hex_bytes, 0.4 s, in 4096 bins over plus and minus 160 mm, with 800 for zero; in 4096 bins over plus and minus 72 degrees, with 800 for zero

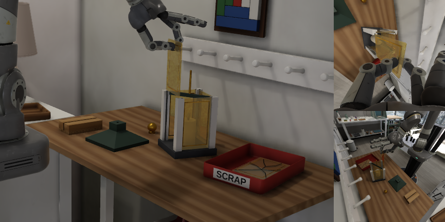R 15 232 1638, 54 82 21, 76 -57 30, 0, tips 0 12 164, 30 124 158, 0 27 181, -30 125 157. Camera 561, 1 25 97, 100 -4 0

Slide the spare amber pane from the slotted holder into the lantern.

8037C6846800800800FFF800800800800800800800800800800800800
